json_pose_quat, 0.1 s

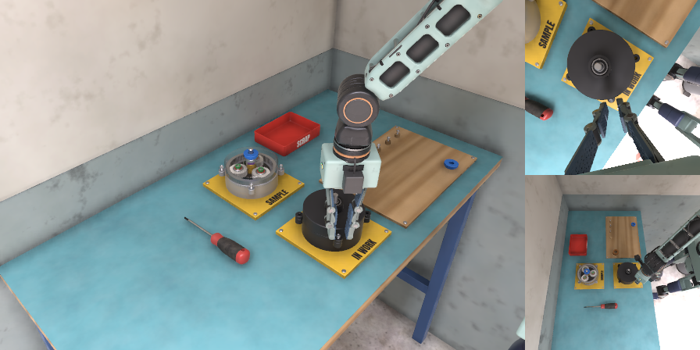R 437 144 954, 1 0 -100, -71 -71 0, 22. Base. Camera 83 720 1583, 56 -57 -60, -72 -70 -1
{"arm": {"position": [0.437, 0.144, 0.954], "rotation": [0.000, -0.924, 0.382, -0.003], "gripper": 0.022}, "base": [0.000, 0.000, 0.000]}

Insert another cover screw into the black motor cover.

{"arm": {"position": [0.440, 0.134, 0.982], "rotation": [0.000, -0.932, 0.361, -0.003]}}
